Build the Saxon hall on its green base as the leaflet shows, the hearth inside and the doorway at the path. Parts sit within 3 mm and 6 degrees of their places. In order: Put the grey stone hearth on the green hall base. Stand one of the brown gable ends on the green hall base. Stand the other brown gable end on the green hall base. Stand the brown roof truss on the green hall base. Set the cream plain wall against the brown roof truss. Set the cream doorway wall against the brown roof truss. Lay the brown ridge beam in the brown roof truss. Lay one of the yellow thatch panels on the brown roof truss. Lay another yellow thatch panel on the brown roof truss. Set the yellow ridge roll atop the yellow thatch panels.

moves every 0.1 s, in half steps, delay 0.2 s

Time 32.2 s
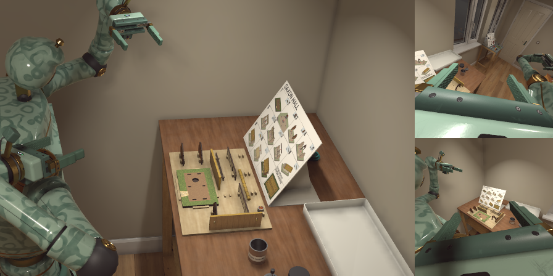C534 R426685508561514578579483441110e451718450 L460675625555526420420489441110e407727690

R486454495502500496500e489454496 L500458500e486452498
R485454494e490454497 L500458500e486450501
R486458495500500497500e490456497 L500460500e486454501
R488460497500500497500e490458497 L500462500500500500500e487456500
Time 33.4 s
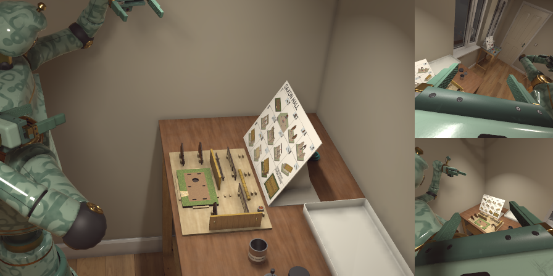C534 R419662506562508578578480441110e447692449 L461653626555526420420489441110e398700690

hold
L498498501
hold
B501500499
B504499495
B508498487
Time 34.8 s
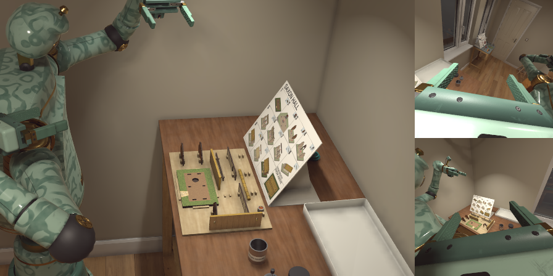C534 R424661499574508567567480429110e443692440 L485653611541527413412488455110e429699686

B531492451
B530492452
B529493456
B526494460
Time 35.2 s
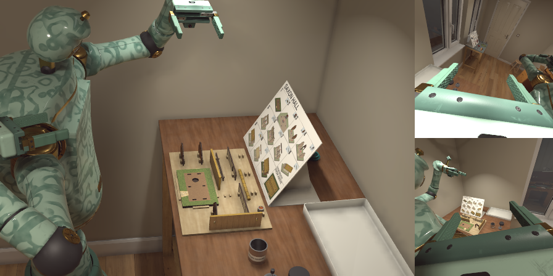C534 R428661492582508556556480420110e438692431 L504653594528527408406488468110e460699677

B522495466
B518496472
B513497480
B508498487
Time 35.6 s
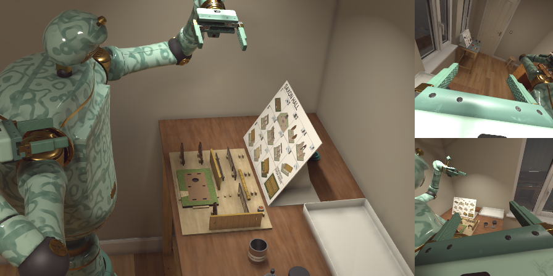C534 R430661486588509547547480414110e433692424 L518653579518527405403488479110e483699666

hold
hold
hold
hold
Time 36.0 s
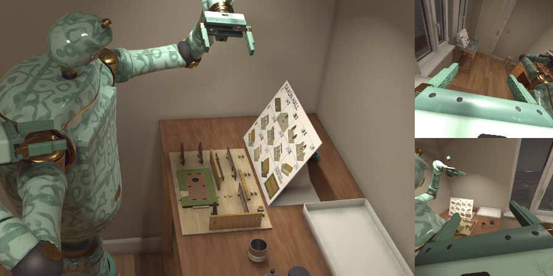C534 R431661485590508544544480413110e431692422 L521653575515527405402488482110e492699661

hold
hold
L497498500
L495496496496504501500
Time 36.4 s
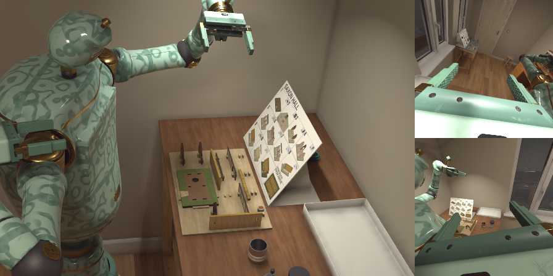C534 R431661485590508544544480413110e431692422 L521653575515527405402488482110e491699661

L490492490491508502500e500506500
L486490485487510502500e498508501
L482484483481512502500e497510502
L479480483476514505500e499512498
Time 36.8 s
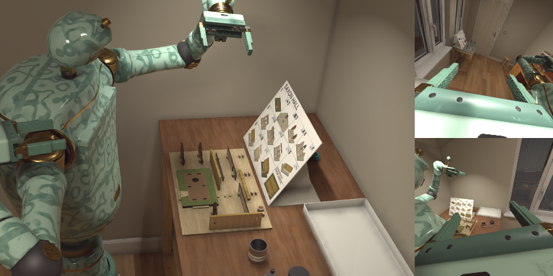C534 R430661485590508544544480413110e431692422 L520652574511523403402487486110e492700661

L477476483472516509500e497518500
L478468484466516511500e497520500
L480462487461516515500e496522501
L485456494456516521500e496526498
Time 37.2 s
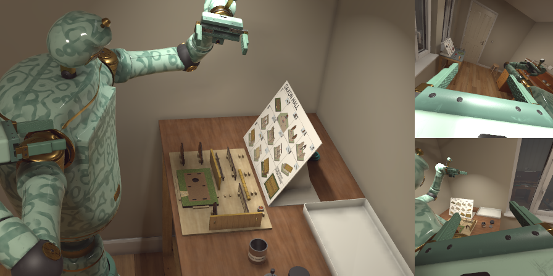C534 R430661485590508544545480413110e431692422 L515648570500505400402481499110e491702661

L494452499452514526500e494528499
L509452508450510533500e493530500
L526454518446506541500e492534499
L547462525446500548500e490536500
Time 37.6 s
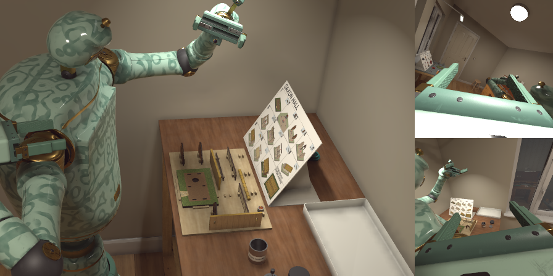C534 R430661485590508544545480413110e431692422 L514639569492473404407468516110e490707661

L567478529448496557500e489536498
L590498532452492566500e487536500
L608526533459488574500e487536500
L620558529466484581500e486538498
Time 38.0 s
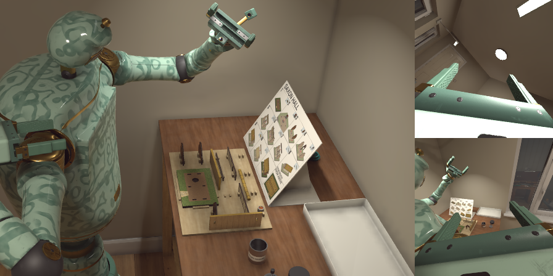C534 R430661485590508544545480413110e431692422 L522633573506443418420448530110e488713661

L624594524473482586500e484536499
L618634513485482592500e483536501
L602664508493482593500e482536499
L577694499506484594500e480534500
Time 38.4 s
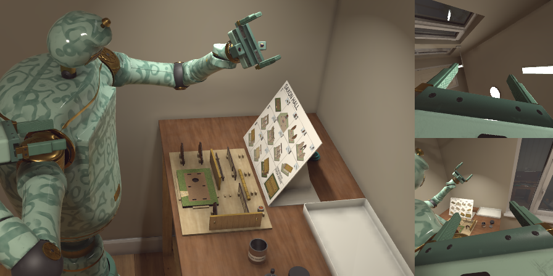C534 R430661485590508544545480413110e431692422 L550648580554443437461418541110e485720662

L551716494513488596500e480532500
L525732496512492599500e478538497
L506744511504494605500e472546493
L491742532498490607500e467552490
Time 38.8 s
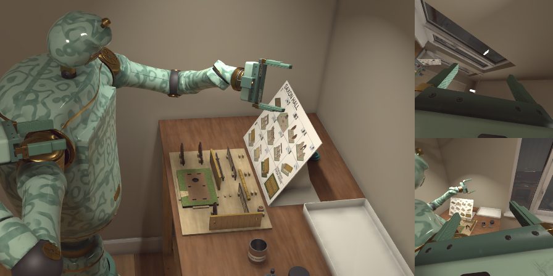C534 R430661485590508544545480413110e431692422 L563684580581486443510408537110e481728662

L481712555501484597500e469546489
L474672568507482582500e473536491
L465644572511486570500e475530494
L454624568512490562500e476526495
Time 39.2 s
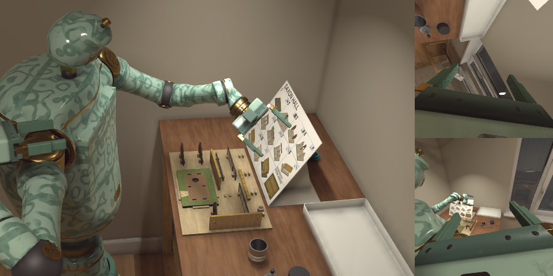C534 R430661485590508544545480413110e431692422 L561737588570550450571442540110e474738660

L449606562510492556500e478524494
L447588553508494550500e481520495
L447572546507498542500e484516495
L450560540507500535500e485514497
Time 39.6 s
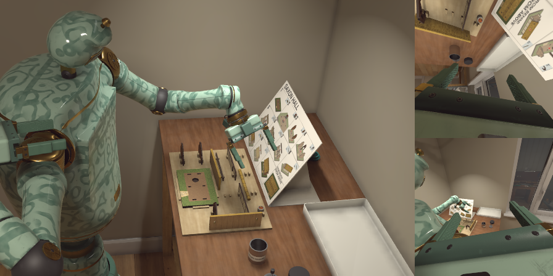C534 R430661485590508544545480413110e431692422 L551762601545579458586474543110e468745659

L458548534505500529500e488512497
L465536527504500525500e490508497
L475524519503502518500e495506496
L482516513503502510500e496504498
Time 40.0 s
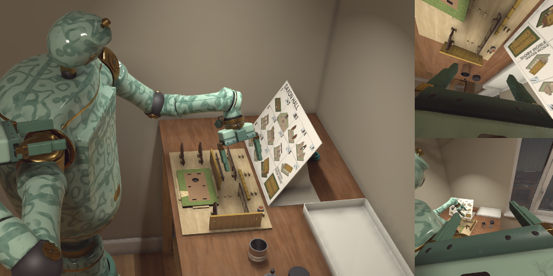C534 R430661485590508544545480413110e431692422 L540774609524589461590494542110e464748658

L490508507502500506500
hold
hold
L506504495500500500460
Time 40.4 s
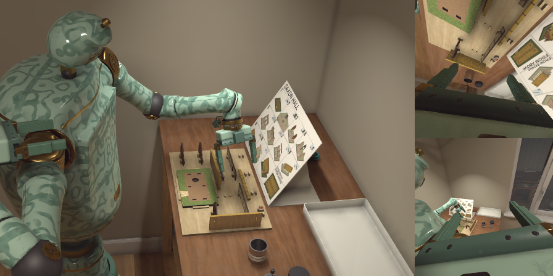C534 R430661485590508544545480413110e431692422 L537777611518591462591500542110e463749658

L517512489500500500460
L535522481500500500460
L551534474500500500463
L560546470501502502500
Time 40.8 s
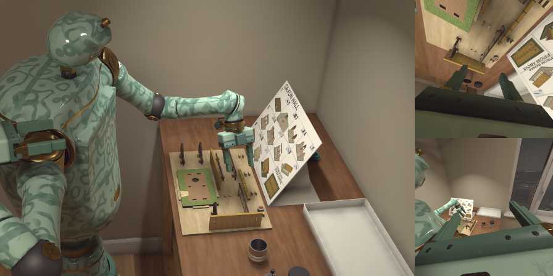C534 R430661485590508544544480413110e431692422 L539778610517591462591500542071e464749657

L563554467
L557560469
L548564474
L532560483502500499500
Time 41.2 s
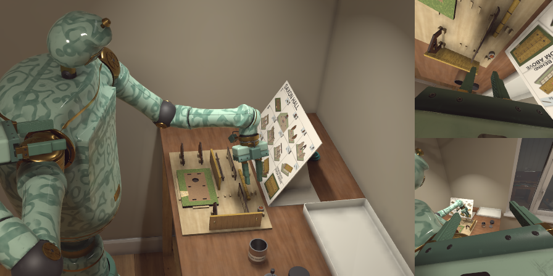C534 R430661485590508544544480413110e431692422 L552789603515591462591502540034e473749645

L520552490
L509538496
L503524498
L500510500
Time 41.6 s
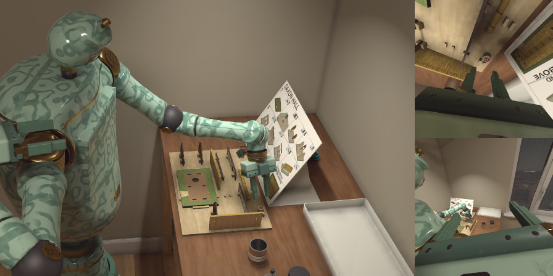C534 R430661485590508544544480413110e431692422 L558800599515591462592502540034e478748636

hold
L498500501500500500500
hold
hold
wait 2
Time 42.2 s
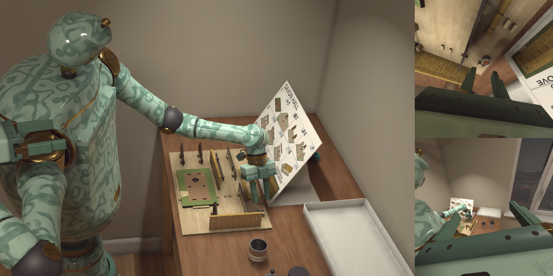C534 R430661485590508544545480413110e431692422 L558803599515591462592502540034e478748635

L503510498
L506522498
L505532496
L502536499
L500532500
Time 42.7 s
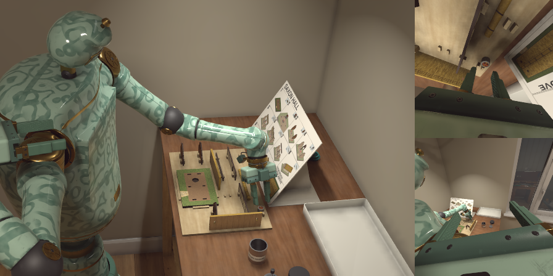C534 R430661485590508544545480413110e431692422 L559806599515591462592502540034e479748634

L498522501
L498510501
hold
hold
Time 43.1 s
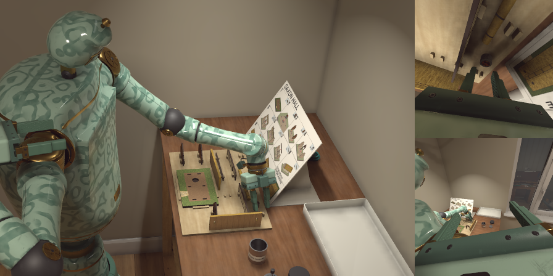C534 R430661485590508544545480413110e431692422 L559812599515591462592502540034e480748632

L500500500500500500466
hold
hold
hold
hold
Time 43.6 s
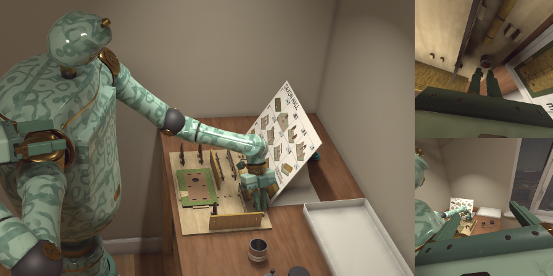C534 R430661485590508544544480413110e431692422 L559812599515591462592502540000e480748632

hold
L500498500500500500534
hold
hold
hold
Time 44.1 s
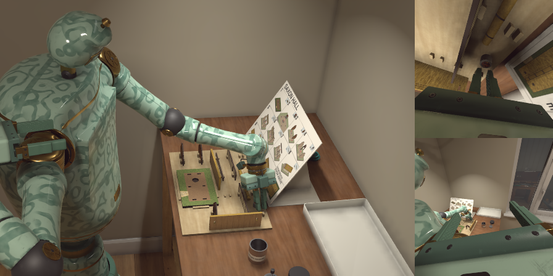C534 R430661485590508544545480413110e431692422 L559812599515591462592502540027e480748632

L496500505
L493500510
L489498518
L487498522
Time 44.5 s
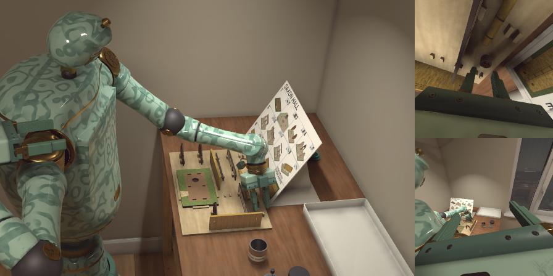C534 R430661485590508544545480413110e431692422 L559812599515591462592502540034e480748632

L487498522
L489498518
L492498513
L495500506502500499500
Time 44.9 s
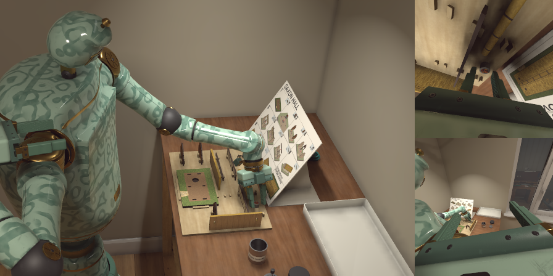C534 R430661485590508544545480413110e431692422 L556812604515591462592502540034e477750636

L498500501
hold
hold
hold
L500498500500500500466
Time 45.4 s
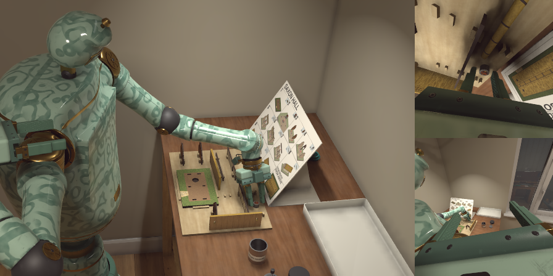C534 R430661485590508544545480413110e431692422 L555812605516591462592501540034e476750637

hold
hold
L500500500
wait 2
L498488501500498500500
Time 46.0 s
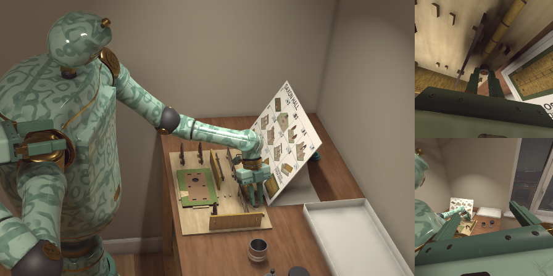C534 R430661485590508544545480413110e431692422 L555812605516591462592501540020e476750637

L497472502500496500500
L481452512497490500500
L463438521498486501500e454520542
L440440533498480501500e437522556
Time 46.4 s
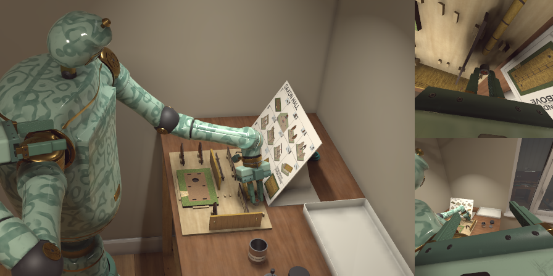C534 R430661485590508544544480413110e431692422 L555808605517591463591501542020e475751638

L424450543498474501500e423518564
L416464549498470501500e414512568
L410474551500468503500e408508565
L409486552500466503500
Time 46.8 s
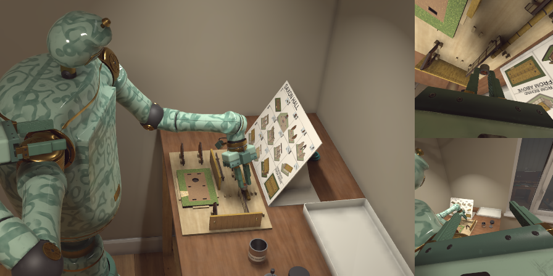C534 R430661485589508544545480413110e431692422 L542796613523591466582500557020e462755650

L409494552500466503500
L407504553498468501500
L409514552498468501500e390494531
L412530549501470502500e390498511
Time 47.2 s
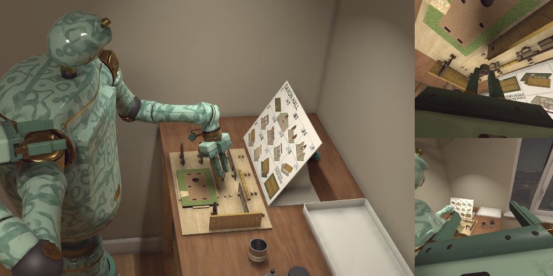C534 R430661485590508544545480413110e431692422 L526794622529591472568501573020e442755662

L420542543501472502500e398500498
L440550533501478502500e419502486
L461552522500484500500
L480542513500490500500
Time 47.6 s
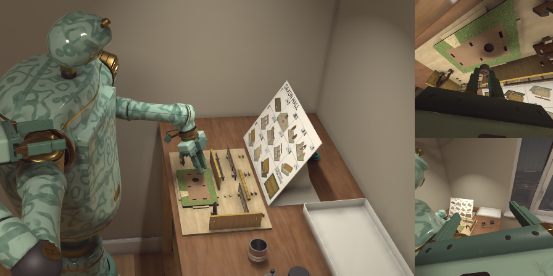C534 R430661485590508544544480413110e431692422 L506800633535591479549502587020e420755666

L492528506501494502500
L498512501
hold
hold
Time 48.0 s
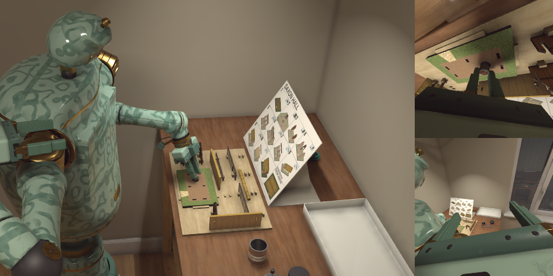C534 R430661485590508544545480413110e431692422 L502808635536592481543502590020e412756662

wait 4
L500500500502500499500
L501502502
L501504502502502499500
L501504502
L501504502
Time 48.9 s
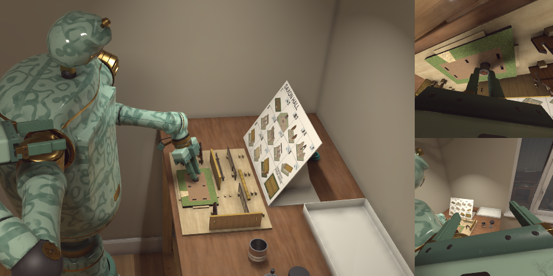C534 R430661485590508544545480413110e431692422 L502808635536592482543501590020e412756662

L500506500
L500510500
L500512500
hold
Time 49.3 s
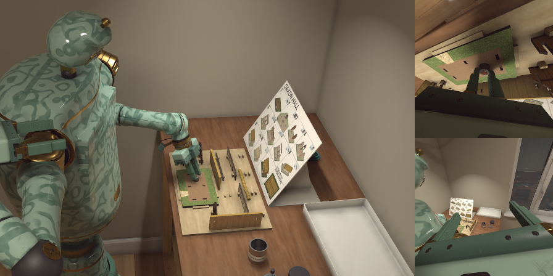C534 R430661485590508544545480413110e431692422 L503809635536592482544500590020e412756662

L500504500
hold
hold
L500500500500500500510
hold
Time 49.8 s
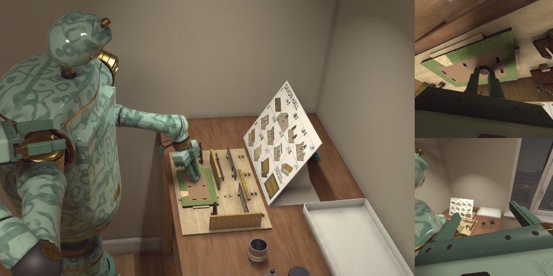C534 R430661485590508544545480413110e431692422 L503811635536592482544500590020e412756661

hold
hold
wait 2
L500488500
L498474501502502499500
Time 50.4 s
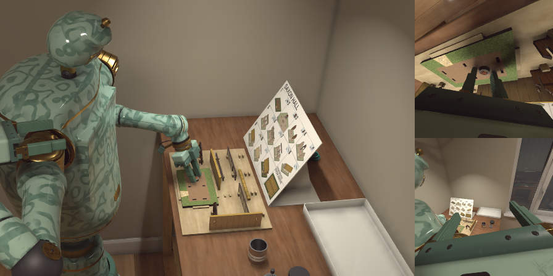C534 R430661485590508544545480413110e431692422 L503811635536592482544500590030e412756661

L498462504508508501500
L496458505516514505500
L496456511522518509500e531486527
L492456516526522511500
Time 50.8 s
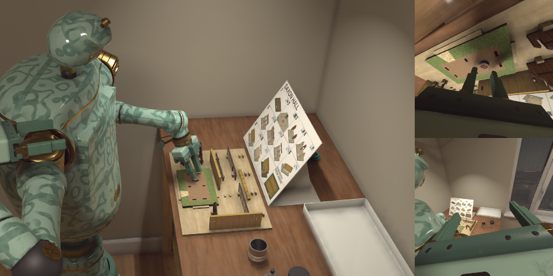C534 R430661485590508544544480413110e431692422 L502807635536592484546498589030e413755663

L490460520527524512500
L490464523527524512500
L488470527525524513500
L487472530524524515500
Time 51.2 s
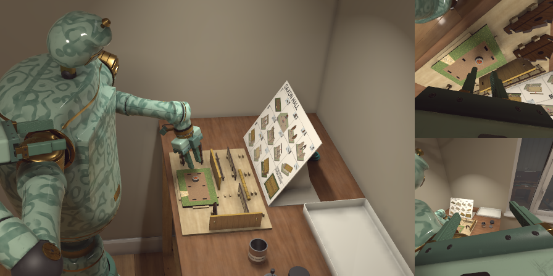C534 R430661485590508544545480413110e431692422 L501797639527596497561485578030e419751670

L487476532524524515500
L485478534522524516500
L484480535521526517500
L484482535522524519500e523470523
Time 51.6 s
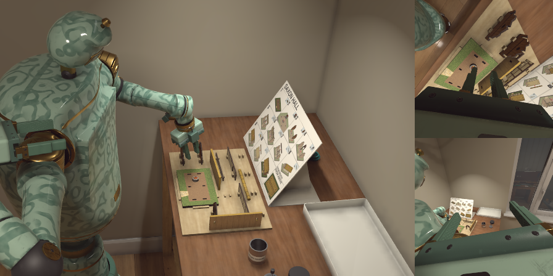C534 R430661485590508544544480413110e431692422 L498791646518598511575479563030e426744677

L483486538522524519500
L482490539520524520500
L482494542520524520500
L480498543519524521500
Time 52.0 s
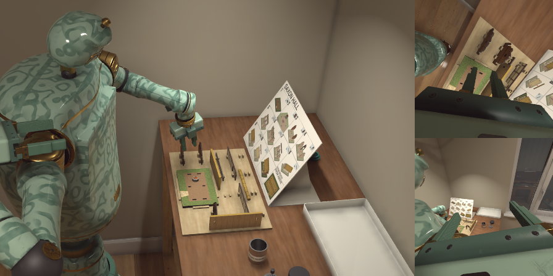C534 R430661485590508544545480413110e431692422 L495788654509597523588482545030e430737682

L480504546519522521500
L478510544517522522500e502488506
L482518536515518519500
L488522527511514517500
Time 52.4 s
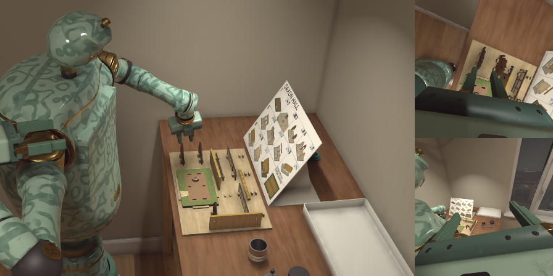C534 R430661485590508544545480413110e431692422 L491788663499594535596491527030e433731686

L494520515508510511500
L496514505505506506500
L498508501
hold
